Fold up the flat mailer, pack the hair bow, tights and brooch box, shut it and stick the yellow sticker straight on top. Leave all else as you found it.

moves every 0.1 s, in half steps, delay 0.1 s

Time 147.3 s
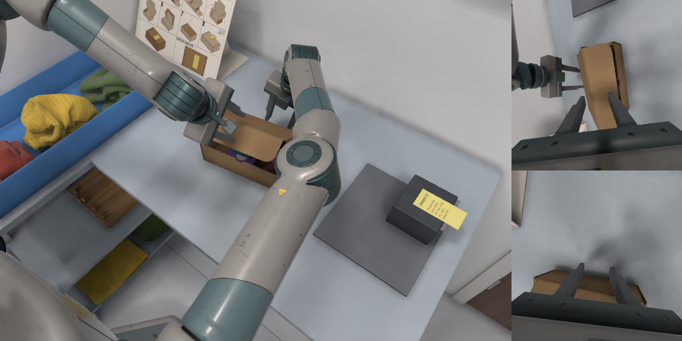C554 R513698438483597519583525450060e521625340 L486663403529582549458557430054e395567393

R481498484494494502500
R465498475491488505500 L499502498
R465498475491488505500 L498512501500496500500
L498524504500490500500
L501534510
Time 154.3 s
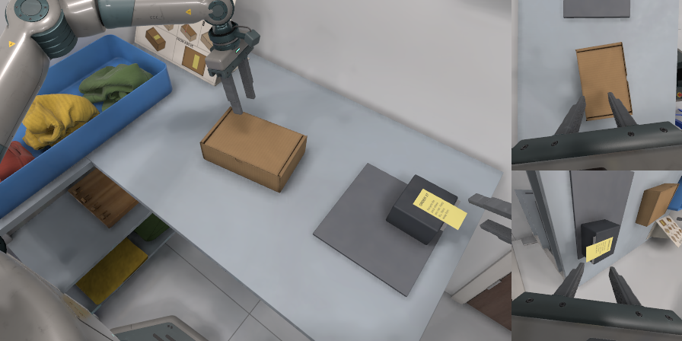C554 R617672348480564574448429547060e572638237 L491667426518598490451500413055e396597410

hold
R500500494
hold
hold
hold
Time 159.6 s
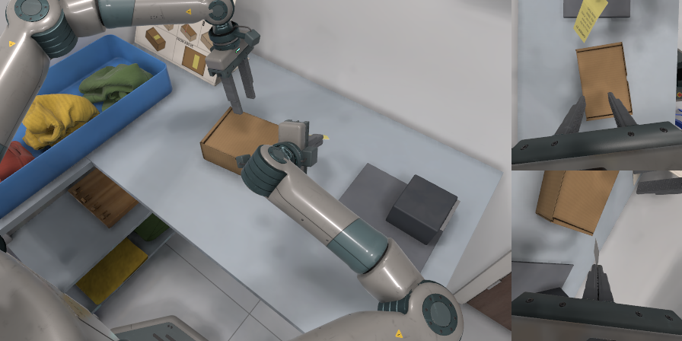C554 R532662392548551571505418557000e563652288 L491667426518598490451500413055e396596409

R396526539519536494500e410454649
R417522529516530494500e417436622
R423524527515526495500e417388612
R420526527515528495500e391340618
R420524527516530494500e358332620
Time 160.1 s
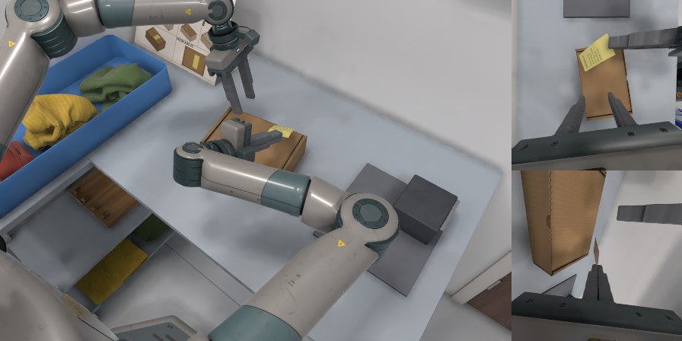C554 R510668400567539563513410542000e544641321 L491667426518598490451500413055e396596409

R425522523517528496500e349366604
R436520518513524497500e367414578
R461512510508516501500e414456545
hold
R497500497501502502500
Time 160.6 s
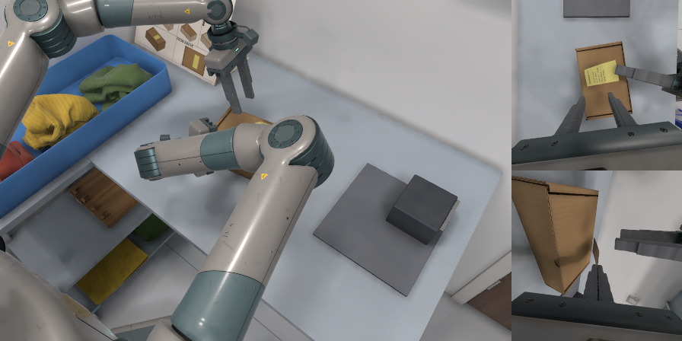C554 R497672405579530554516406530000e516615341 L490667426518598490451500413055e396596409

hold
hold
R499520498498500501500e491504505 L550508470500500500471
R499540498e484500509 L593520446500498500500
R499554496e472496514 L594540443
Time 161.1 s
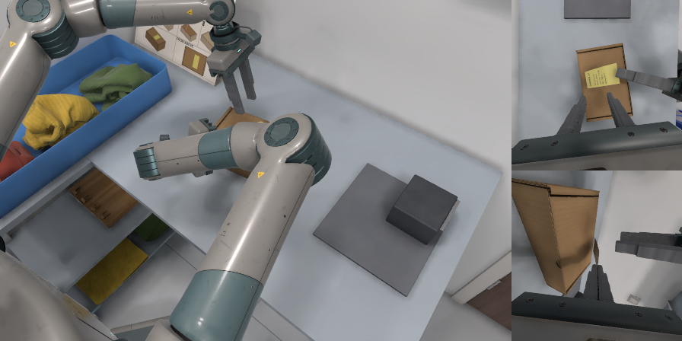C554 R496674405579531553517406530000e515614342 L494667424518598490451500413034e397597409

R501550492e468496515 L555556466
R496536493e471492512 L515564490
R493524495e478490508 L499564498
R496516495e481488506 L497556497
R500512494e485490505 L500550497
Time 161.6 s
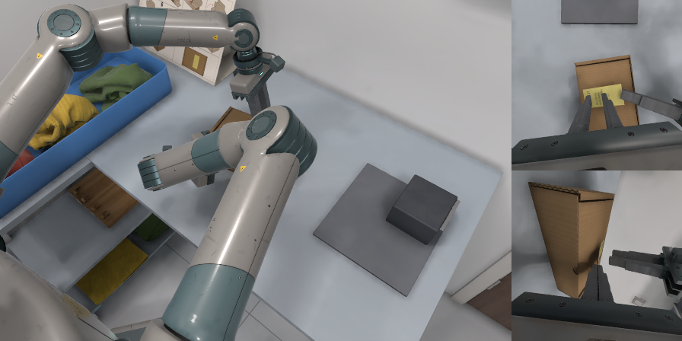C554 R496683404579531553517406530000e508612345 L504680419518598490452500412026e409602406

Re491492502 L500540497
L499534498
L497528497
L500522497
L500516497
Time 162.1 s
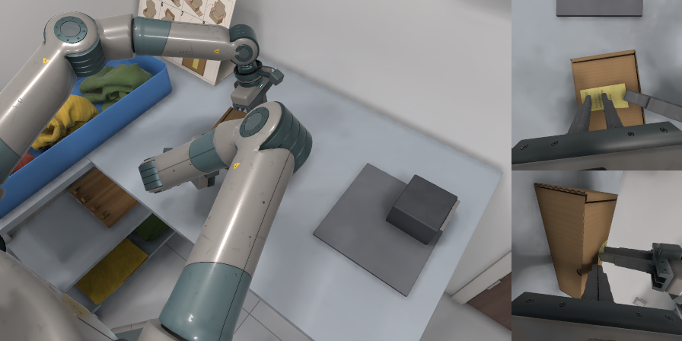C554 R496685404578532553517406531000e506611345 L504687419518598490452500412026e409607408

hold
hold
R499490498503500500512e493494501
R499486498e492482499
Re492482499
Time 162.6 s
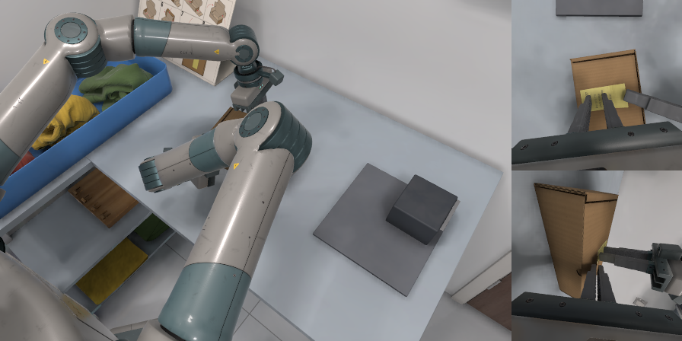C554 R496684404578532553517406530013e506610345 L504688419518598490452500412026e409608408

R498492494
R489488475e484478500
R479478452e470456499
R487464432498498504500e484426485
R507454425494496511500e521418463
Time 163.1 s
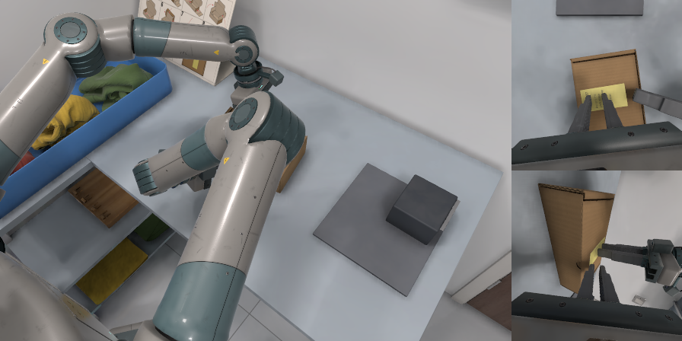C554 R494681399578531554517406530012e503605345 L504688419518598490452500412025e409607408

R537446426490494516500
R553442430487492519500 L500508497
R560440435487492519500 L500488497
R561440439487490519500 L498466494
R557444443489492520500 L488458476
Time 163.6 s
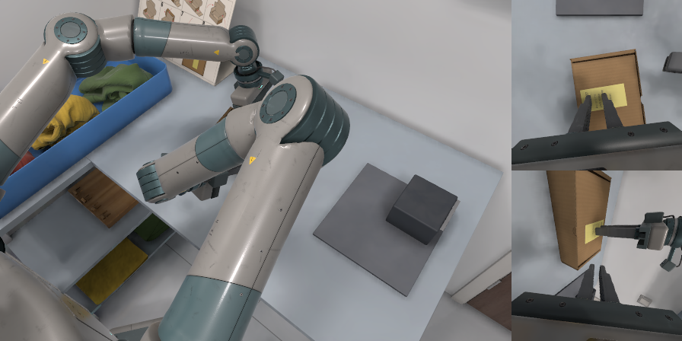C554 R502670385571544555526411538012e515587333 L504687419518598490452500412026e409607408

R551446446490492519500 L475462453e476462500
R540454452492494515500e584472398 L464476436
R533464461494494511500e567486416 L464486436
R520478477e545496448 L472504453
L483524475
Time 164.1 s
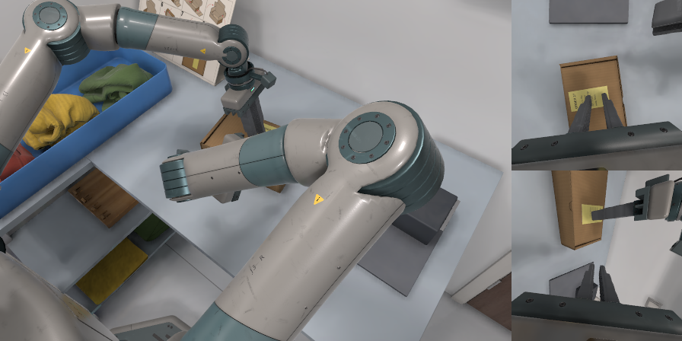C554 R512660375561556556534417545012e534578310 L498681409518598491452501412026e403599408

R502496496498500501500 L494536490
L498536501
R499498498 L500530500
L500522500
L500514497
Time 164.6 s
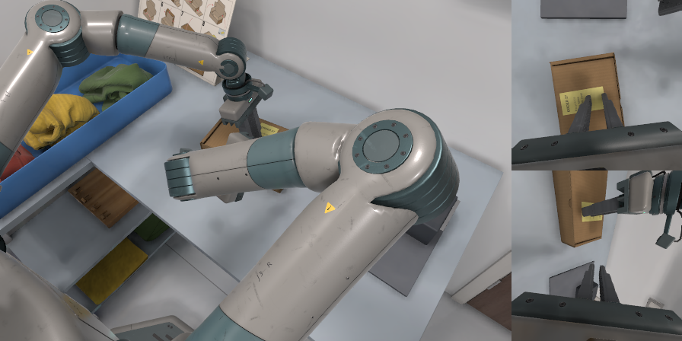C554 R513659374561557556534418546012e537577306 L497688407518598490452500412025e402601409

hold
hold
L499506498
L497480497
L497454497
L500450497
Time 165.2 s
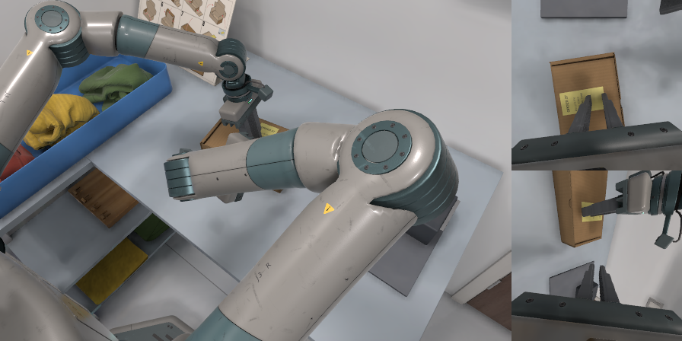C554 R512660374561557556534418546012e537577306 L497688407518598491452500412026e402602409

L497464497
hold
hold
hold
hold
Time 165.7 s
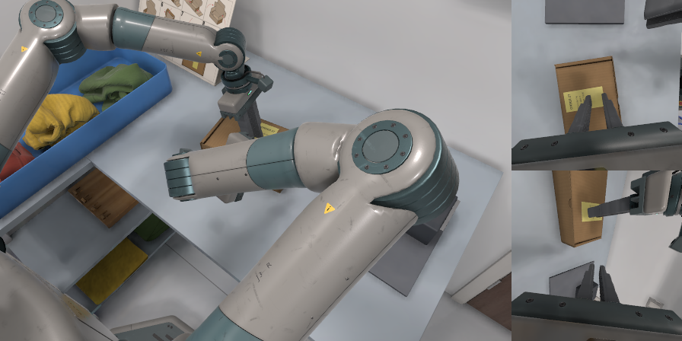C554 R512659374561557556534418546012e537577306 L497682407518598490452500413026e401599408

hold
hold
R500500497
hold
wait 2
R497498497500500500540 L475460508501500502540
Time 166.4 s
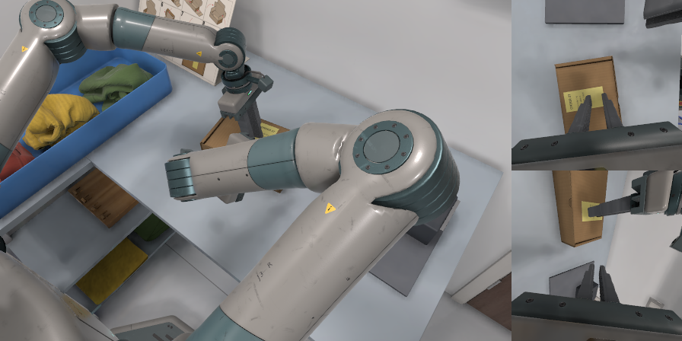C554 R513660374561557556534418546012e537577306 L497682407518598490452500412026e401599408

R497498497500500500540 L446426517504500502540
R497498497500500500540 L407410533511500504537e419436501
R496498498500500500527 L378424539519500507500e404430499
L363448547526498512500e398434495
L366464547529498512500e404446493
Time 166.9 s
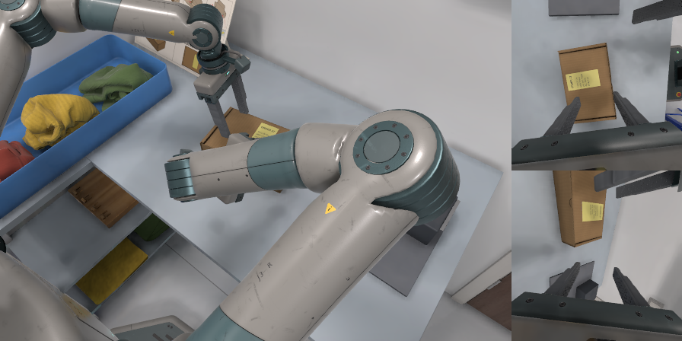C554 R513660374561557556534418546080e537577306 L482669413516599498452506413080e390590409

L379476543529498512500e416456491
L397482536525498510500e431468491
L430488523
L465492512
L489498502503500503500
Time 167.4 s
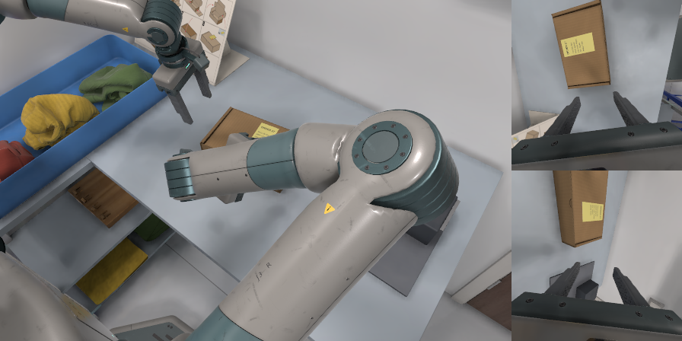C554 R512660374561557556534418546080e537577306 L460664421510598515452518414080e371580407

R502498499
L500498497
hold
hold
hold
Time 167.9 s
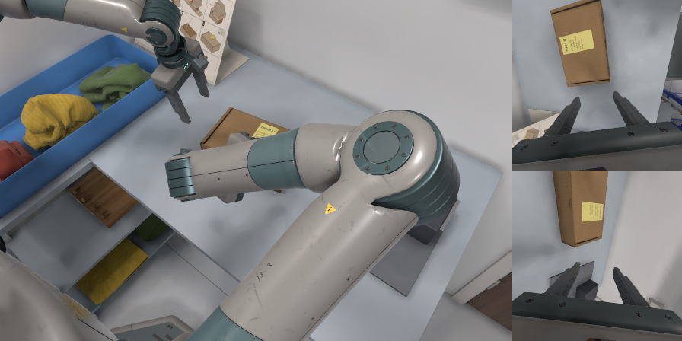C554 R513660374561557556534418546080e537577306 L459664421508598516452518414080e370579407

hold
hold
hold
hold
hold
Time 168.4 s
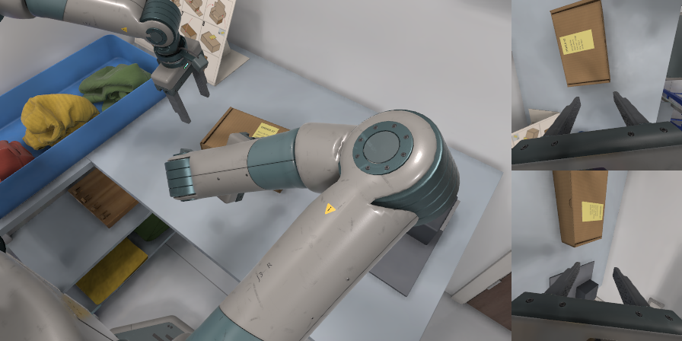C554 R513660374561557556534418546080e537577306 L459664421508598515452518414080e370579407

done
